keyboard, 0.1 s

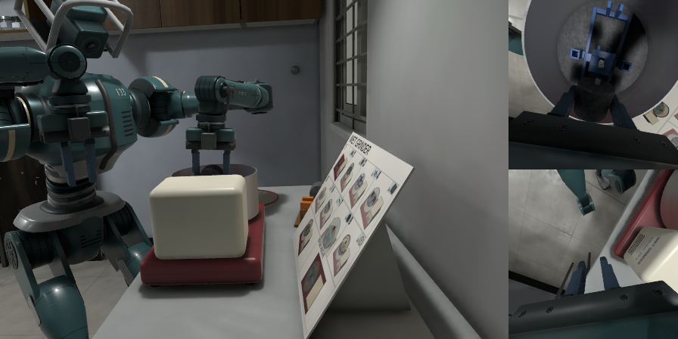R -331 150 718, 0 100 1, 80 -1 60, 26. L -112 208 909, -7 100 -2, 100 7 -5, 57. Base. Camera 379, -1 20 98, 100 5 0

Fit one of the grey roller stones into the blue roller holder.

L> a1 f5 w1 x14
